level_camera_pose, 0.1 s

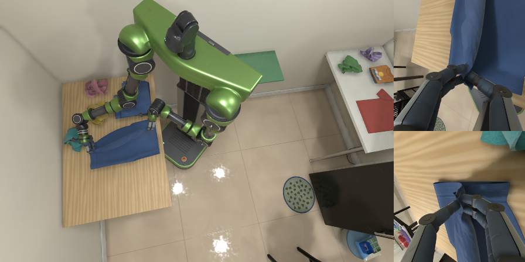R -596 1457 280, 9 86 -50, -15 51 85, 0, tips 0 -5 145, 12 12 146, -12 12 146. L -202 1366 419, -22 78 -59, -28 53 80, 0, tips 0 18 143, 12 4 145, -12 4 143. Base. Camera 1524, 8 95 29, 100 -9 0
R351864320509586450485551585000t500500500i500500500m500500500 L450842355478578441472553580000t500500500i500500500m500500500 B500500500

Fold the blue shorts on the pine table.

R350866321510584447485554583000t500531478i500477489m500475488 L449849360479575437472557577000t500476488i500520487m500516490
